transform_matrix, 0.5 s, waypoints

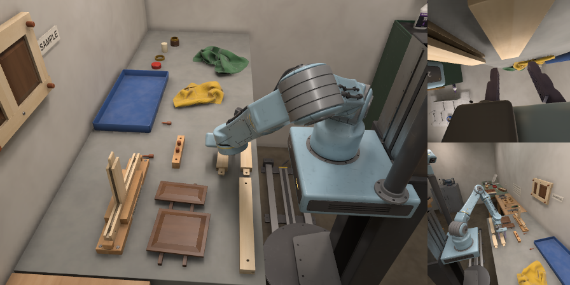R 386 -8 52, -3 -73 -68, 100 -3 -1, 46. Base. Camera 408 843 745, 3 -77 -63, -100 -6 2
matrix: 0.016 1.000 -0.026 0.386 0.681 -0.030 -0.731 -0.008 -0.732 -0.006 -0.681 0.052; gripper: 0.046
base: 0.000 0.000 0.000

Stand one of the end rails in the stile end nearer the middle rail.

matrix: 0.019 1.000 -0.026 0.391 0.682 -0.031 -0.730 -0.007 -0.731 -0.004 -0.682 0.020
